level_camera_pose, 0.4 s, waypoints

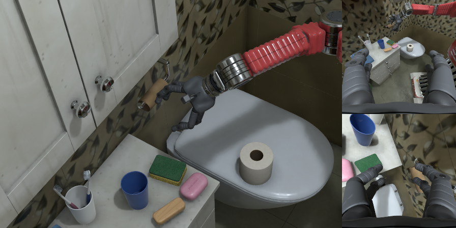R -90 1217 953, -71 70 5, -46 -53 71, 69, tips 18 -43 146, 18 43 147, -18 43 147, -18 -43 147. L 101 1009 369, -17 43 89, 99 5 16, 126, tips 18 74 147, 18 -74 147, -18 -74 147, -18 74 147. Camera 1614, -6 79 61, 100 7 0
R477804488429570505454447571069t500500500i500500500m500500500r500500500 L525752342483543589599505516126t500500500i500500500m500500500r500500500

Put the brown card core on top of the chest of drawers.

R472803507446576536438435545070
